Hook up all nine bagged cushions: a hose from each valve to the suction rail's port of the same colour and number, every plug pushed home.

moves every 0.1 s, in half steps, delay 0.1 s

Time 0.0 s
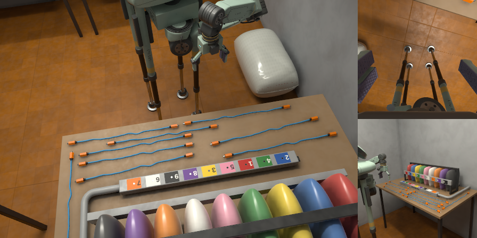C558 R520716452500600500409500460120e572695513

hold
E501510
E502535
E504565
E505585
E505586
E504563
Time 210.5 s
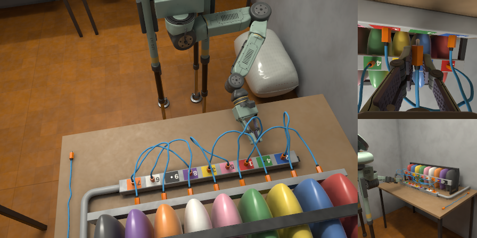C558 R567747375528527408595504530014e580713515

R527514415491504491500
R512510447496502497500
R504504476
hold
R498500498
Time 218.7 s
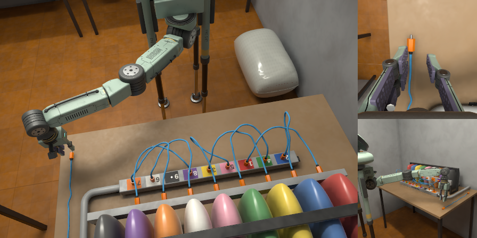C558 R371748374499599512598499520029e446697419

R497532493
R501512496
R501500496
hold
hold
R498514498498502500500
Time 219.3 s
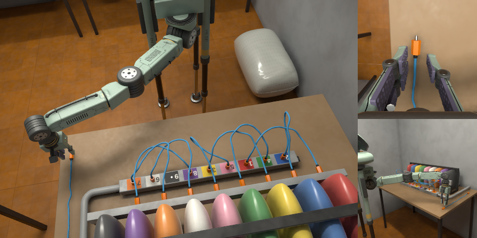C558 R370754373498599511598500520029e443701420

R498530498498506500500
R498544500500506500500
R498546500500504500500
R498536500500502500500
R500522500e500506498
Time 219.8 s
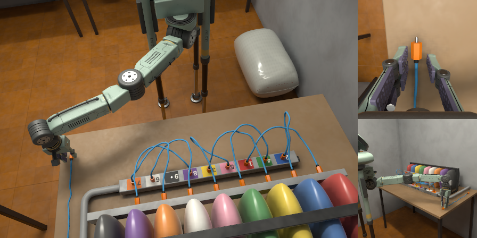C558 R369763373499599510599500517029e443706419

R500510500e502500498
Re502498498
hold
hold
R500502500500500500470
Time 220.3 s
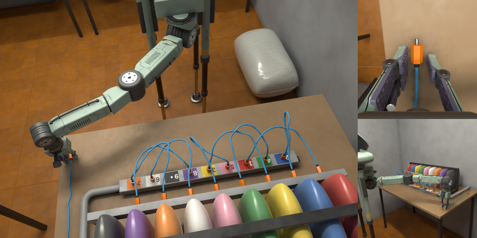C558 R369765373499599510599500516029e444706419

R500500500
hold
hold
hold
hold
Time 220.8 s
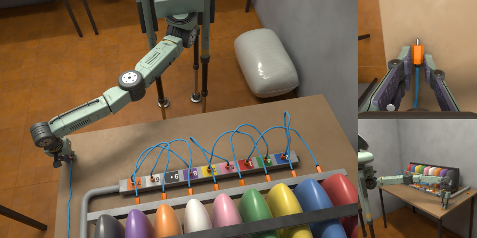C558 R369765373499599510599500516018e444706419

hold
hold
hold
hold
R501474508
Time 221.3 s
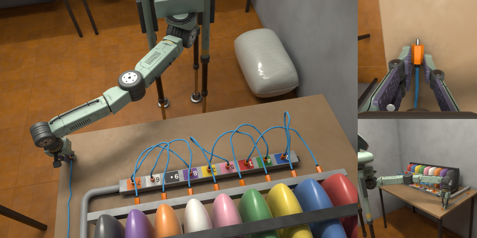C558 R369765373499599510599500516017e444706419

R501450522
R500448553e544468478
R501466585e559472473
R503484608e559478475
R504494620e547486481
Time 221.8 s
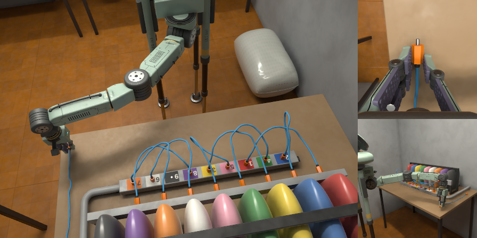C558 R369756383499600509599500516016e453701415

R503500624e534492487
R501500626e521492493
R501500626e510492498
R500500628e498494502
R500500628e491492505
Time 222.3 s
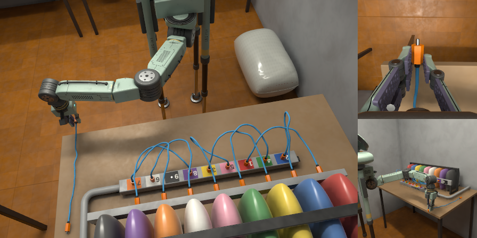C558 R370756416498600509599500516016e461697412

R502502630e485490508
R511500623e485490508
R524498621e491492505
R554496597e519490495
R588494560e557488483
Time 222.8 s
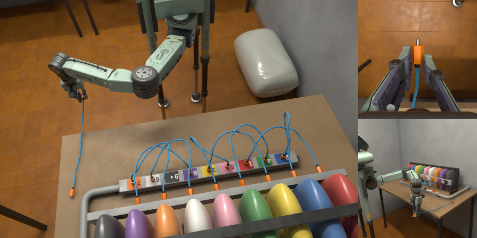C558 R373756449498600509599500516016e459694413

R611492517e593488474
R618490484e611492475
R619492464e625500479
R622492456e633502488
R621492454e640504498
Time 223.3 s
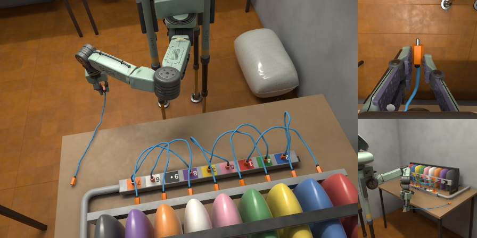C558 R404754453498599510599501516016e490692407

R617492451e636510509
R612492445e634510521
R613492437e637516531
R606492429e629518540
R599494420e614520546
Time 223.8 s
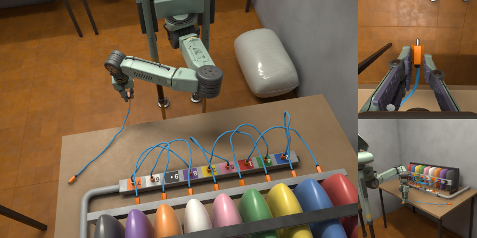C558 R431752440498599510599501516016e520695411

R593496411496502497500e602518548
R586496402490502498500e587508550
R579496395476504500500e575498552
R574496388459508502500e570496555
R566494391445512502500
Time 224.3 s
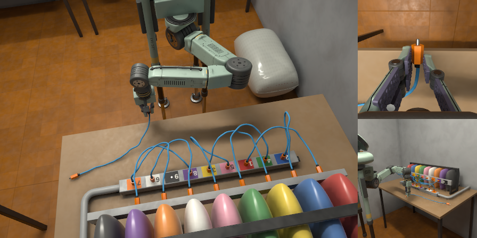C558 R457750414497600499599503514016e549698427

R559494394437512502500
R549492396433512504500
R543490393432512506500e559522564
R543492395433514504500
R544494398433514504500
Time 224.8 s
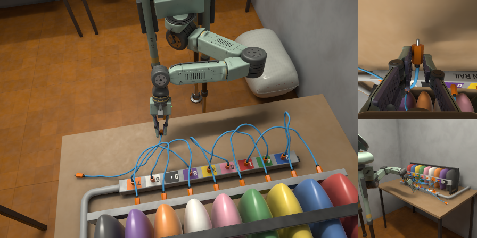C558 R469749390492587451600509501016e562701439

R545496408433514504500
R545498418432512506500
R543500434432512506500
R538500441433514504500
R520500438439512503500
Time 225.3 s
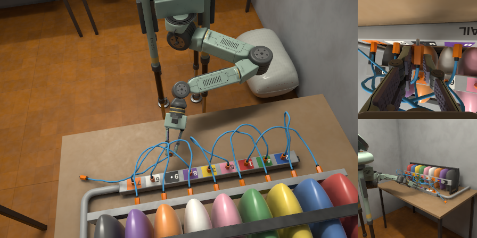C558 R481748365480539410598508481017e575727463

R497504429451510502500
R486508433469506501500
R488510449486502500500
R494506471
R500504488
